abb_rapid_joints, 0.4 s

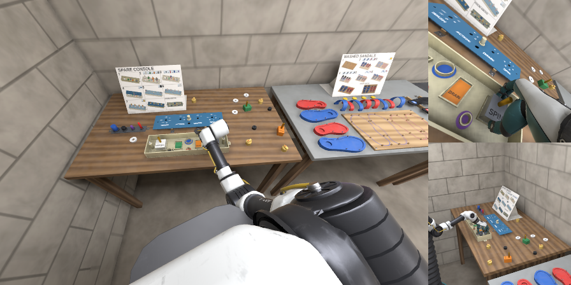R joints 18 0 83 -14 -67 22, 545 -265 43, -1 0 -100, 94 -35 -1, 51, tips 15 12 125, 24 77 126, 6 77 126, -10 43 56, -22 42 51. Torso joints 428. Base. Head -25 52. Camera 61 -35 704, 55 -26 -79, -42 -91 0
MoveAbsJ [18.4,-0.2,83.1,-13.9,-67.1,22.1], vmax, fine, tool0;
g_MoveTo 50.9;
Set_thumb [15.2,11.5,124.6];
Set_index [23.7,77.4,125.6];
Set_middle [6.5,77.4,125.5];
Set_ring [-9.9,42.7,55.6];
Set_little [-21.8,41.6,51.3];
Set_torso [428.2];
Set_base [0.0,0.0,0.0];
Set_head [-25.1,52.1];

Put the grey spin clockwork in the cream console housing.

MoveAbsJ [18.2,-0.3,82.7,-14.1,-66.4,22.3], vmax, fine, tool0;
g_MoveTo 35.9;
Set_thumb [15.8,26.0,123.0];
Set_index [22.9,70.4,124.5];
Set_middle [6.3,70.1,123.9];
Set_ring [-10.1,42.6,55.5];
Set_little [-21.3,41.2,51.7];
Set_base [-0.1,-0.1,0.0];
Set_head [-25.0,52.0];
